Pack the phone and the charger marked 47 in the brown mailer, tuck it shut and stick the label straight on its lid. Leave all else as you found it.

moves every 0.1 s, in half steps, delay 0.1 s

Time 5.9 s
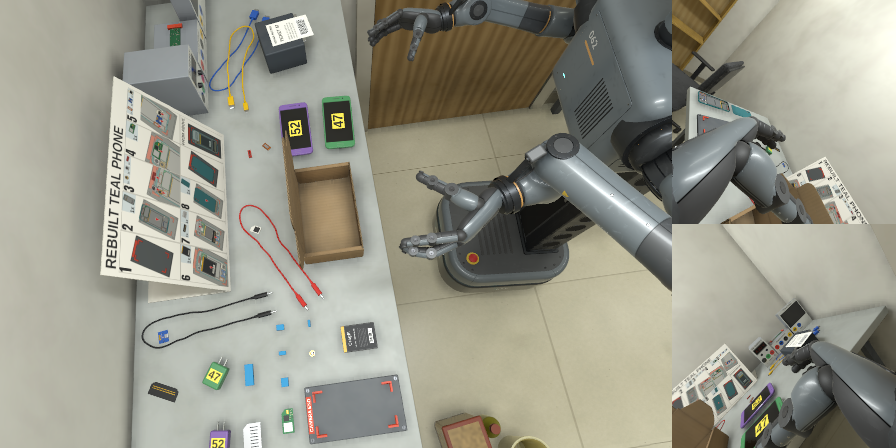C570 R526704439438520424423502564096t517487622i529606624m506607625r482607621e658722465 L524660310404508527525487596096t517513622i529394624m506393625r482393621e630635258

hold
R497500497503498499500t500504501i500496501m500495500r500495500
R494502493507496498500
R485504488513494499500i500496501m500495500r500495500
R476504478522490498500t500505501m500499500
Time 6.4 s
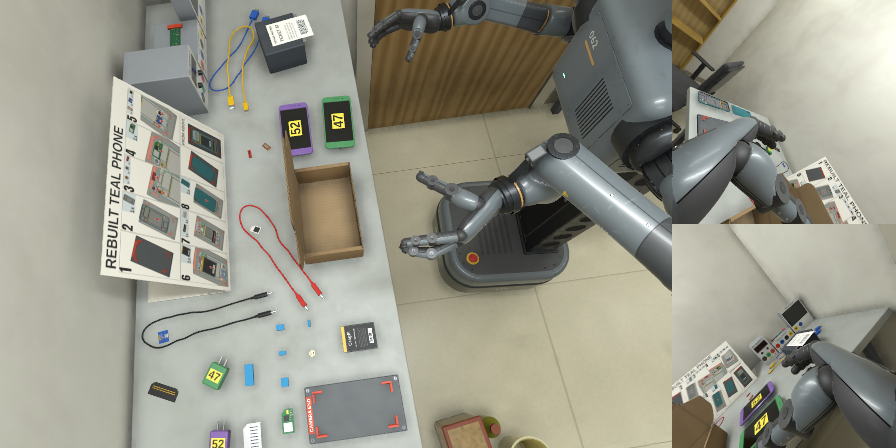C570 R524704437440525424421499562094t517491623i529602625m506602625r483602621e656723467 L525660310404508527526487596096t517513622i529394624m506393625r482393621e630635258

R472506473527486497500t500502501i500498500m500498500
R469506469529484496500r500499500
R467508469532484495500
R467506469531484497500
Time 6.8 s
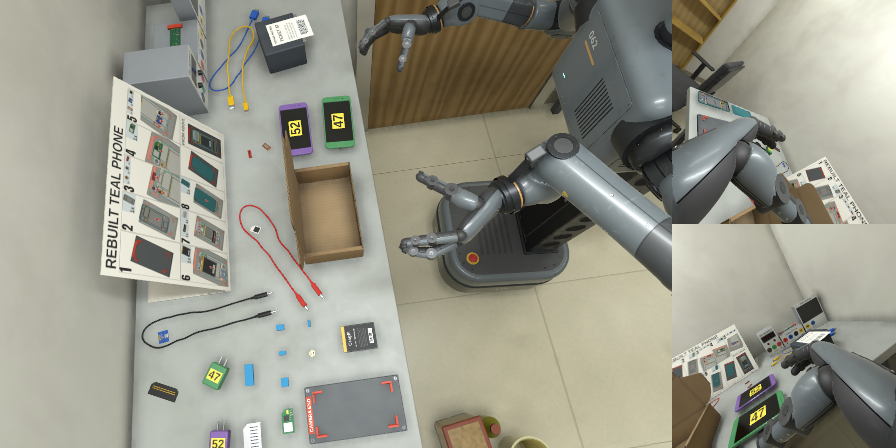C570 R518706431450543425415489551091t517493624i528600625m506600625r483600621e643722475 L524660310404508527525487596096t517513622i529394624m506393625r482393621e630635258

R469506467531484497500
R469506467532484495500e432490524
R468506467532484495500e428488520
R468506467531484497500e427484520
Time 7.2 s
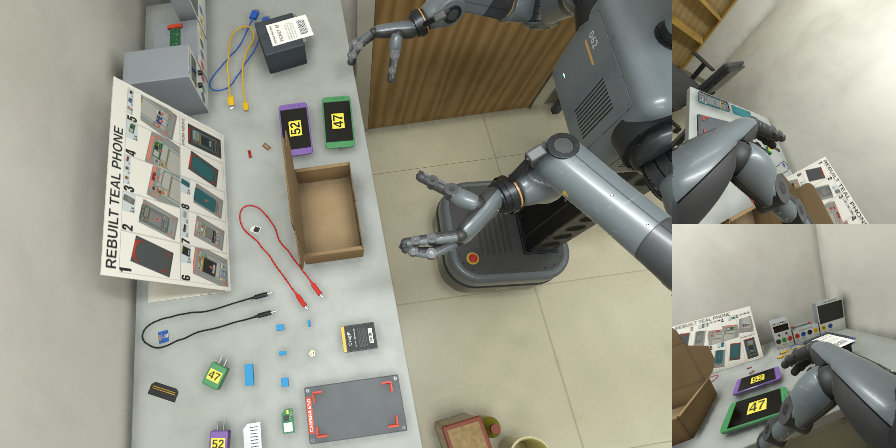C570 R511708423460562432409481536090t517493624i528600625m506600625r483600621e628720480 L525660310404508527525487596096t517513622i529394624m506393625r482393621e630634258

R468508467531484497500e427480518
R468508467531484497500e427478512
R468506467531484497500e427476507
R469506467531484497500e427476503
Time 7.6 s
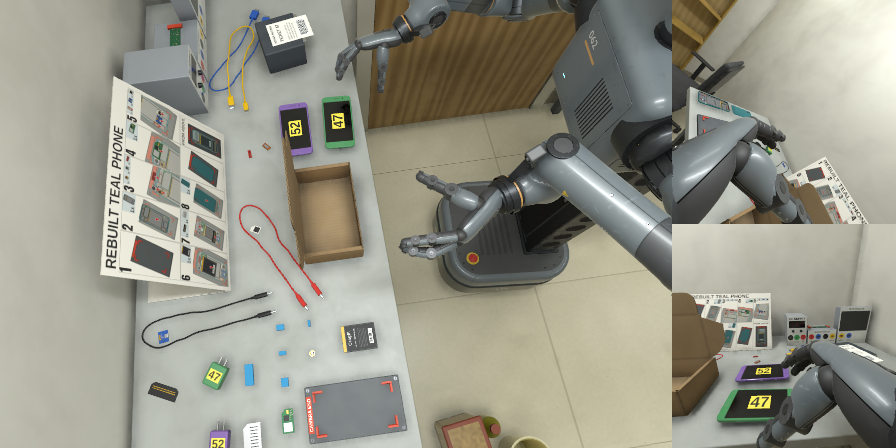C570 R504711416470577444405477520090t517493624i528600625m506600625r483600621e612715483 L524660310404508527525487596096t517513622i529394624m506393625r482393621e630634258

R470506465531484497500e427474496
R468508465531484497500e428472493
R469508467529484496500e432472488
R471506468527486495500e438476483
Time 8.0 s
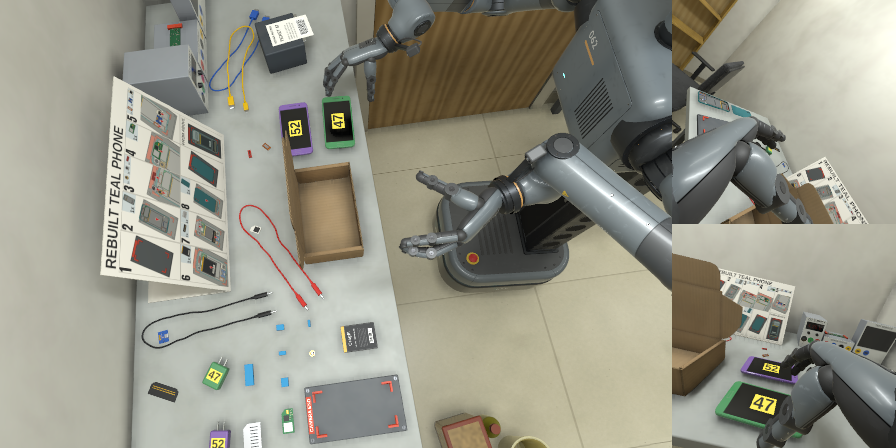C570 R498713409478589461403477503090t517493624i528600625m506600625r483600621e597709481 L524660310404508527525487596096t517513622i529394624m506393625r482393621e630634258

R477504475522488498500
R485504482515492499500
R493502491509496499500
R497500497
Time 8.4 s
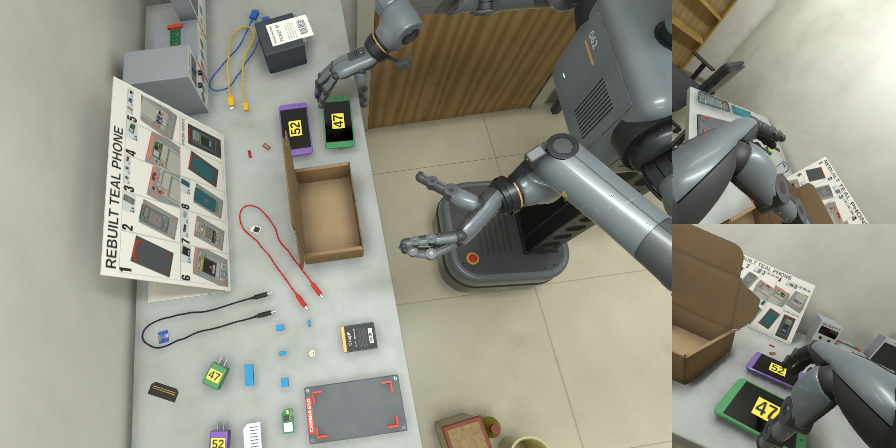C570 R494714406482594471402479494090t517493624i528600625m506600625r483600621e589706479 L524660310404508527525487596096t517513622i529394624m506393625r482393621e630634258

hold
hold
R499506497503500497500
R495516496507500492500
R490528492510500485500
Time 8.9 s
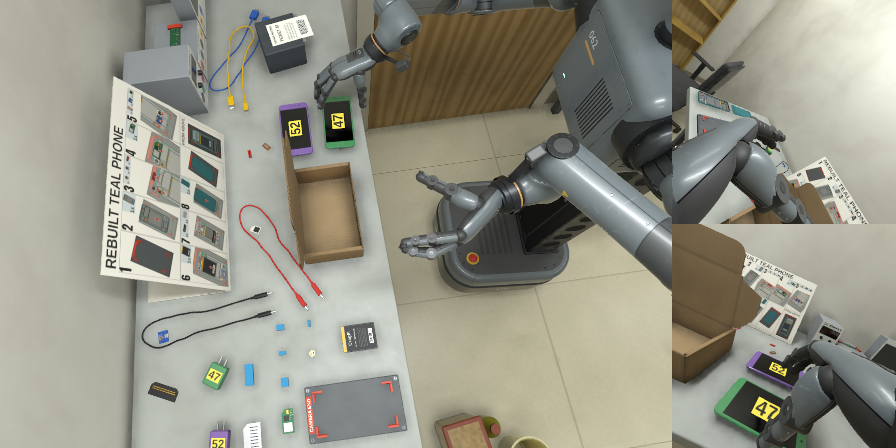C570 R494715405484595473402481493090t517493624i528600625m506600625r483600621e587705478 L525660310404508527526487596096t517513622i529394624m506393625r482393621e630634258

R487538489513502481500
R487544489516502480500
R489544490515500482500
R492540493509500488500e477482492
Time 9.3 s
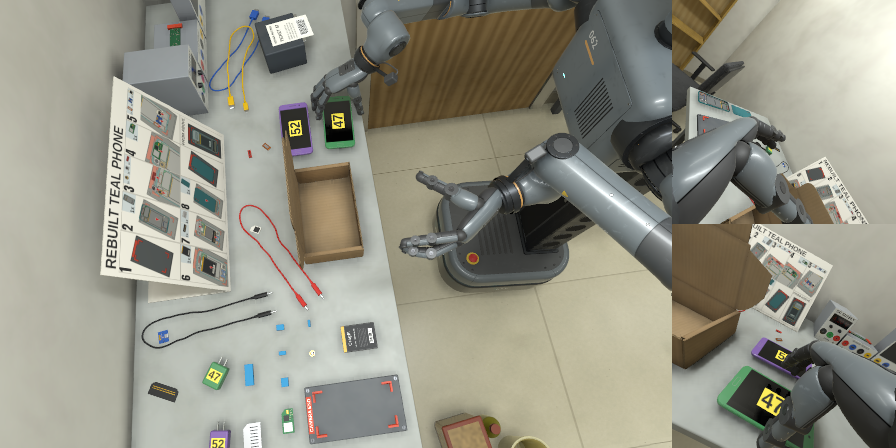C570 R492724403497598483400496493090t517493624i528600625m506600625r483600621e579703473 L524660310404508527525487596096t517513622i529394624m506393625r482393621e630634258

R495534496504500495500t500502500i500497500m500497500r500497500e489488500
R498524499t500508500i499494500m500492500r501492500
R500516500500500500500t500510500m500495500r500495500
R500508500t500503499i500495500m500495500r500495500
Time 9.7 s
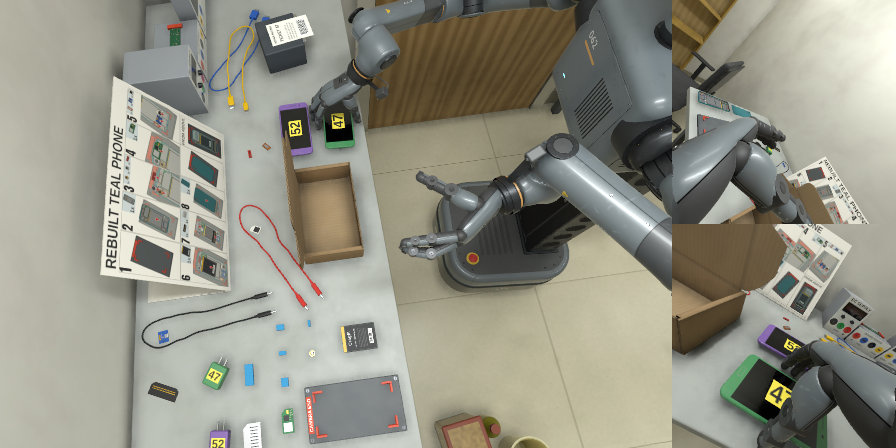C570 R491731403501599486400500493080t517499624i528595625m506595625r483595621e578702472 L524660310404508527525487596096t517513622i529394624m506393625r482393621e630634258

Rt500498500i500499500m500499500r500494500
Rt500510501i500494501m500496500
Rt501524501i499487501m500493500r500497500
Rt501533498i499483500m500491499r500495500
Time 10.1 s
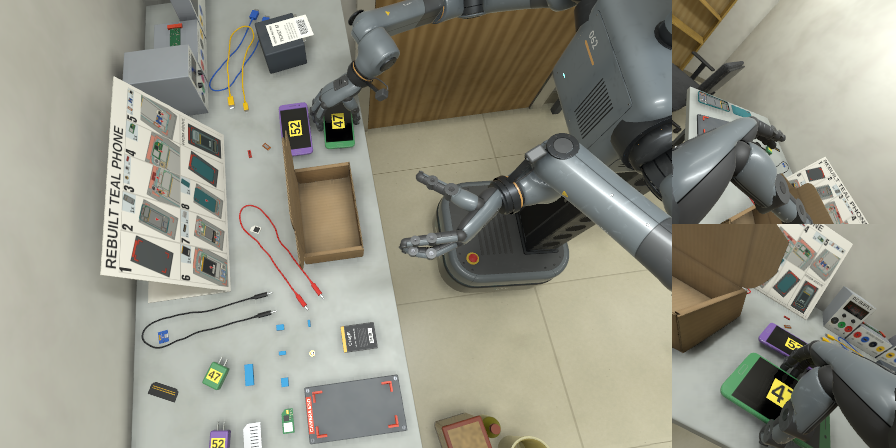C570 R491731403501599486400500493074t517501624i528592625m506592625r483591621e578702472 L524660310404508527526487596096t517513622i529394624m506393625r482393621e630634258

Rt501531498i499483500
Rt501532497i499481499m500491499
hold
Ri499482500r500494500
hold
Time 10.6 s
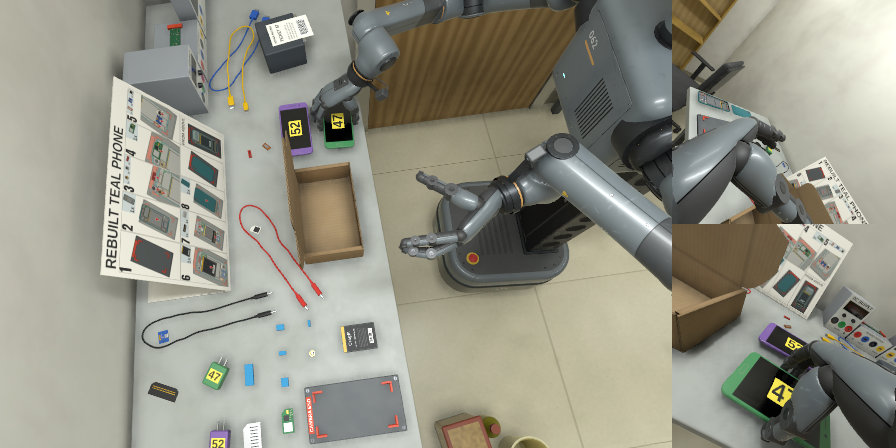C570 R491731403501599486400500493072t516503624i528591625m506591624r483591621e578702472 L524660310404508527525487596096t517513622i529394624m506393625r482393621e630634258

Rt502531498
R500492500
R501482498
R500464494
R502452484499500502500
